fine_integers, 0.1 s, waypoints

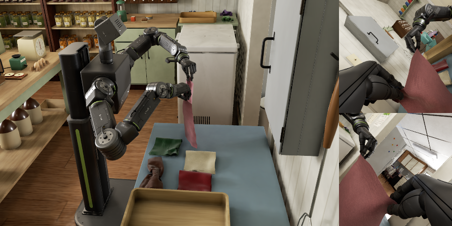R 446 -121 1030, 36 40 -85, 56 63 53, 0, tips 13 34 105, 21 44 106, 5 41 105, -9 36 47, -18 35 43. L 444 103 1030, 25 -47 -84, -40 75 -53, 0, tips 13 -35 106, 22 -41 105, 4 -41 107, -8 -36 47, -18 -35 43. Base. Camera 561 -1469 1675, -13 87 -47, 99 13 -3
44631,-12149,103009,10158,26526,7648,0,1286,3415,10495,2055,4422,10602,465,4147,10547,-856,3592,4670,-1834,3542,4250,44401,10334,102990,-7013,28094,-8151,0,1252,-3549,10567,2154,-4104,10524,384,-4130,10659,-849,-3628,4703,-1829,-3526,4294,0,0,0

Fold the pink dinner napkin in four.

49313,-12047,100169,10138,26542,7742,3,1384,4756,10017,1822,3681,10347,437,3532,10238,-895,3509,4756,-1791,3502,4284,49147,10567,100135,-7016,28038,-8215,37,1375,-5191,10023,1816,-3347,10236,406,-3328,10232,-860,-3617,4673,-1769,-3411,4403,49,1,0
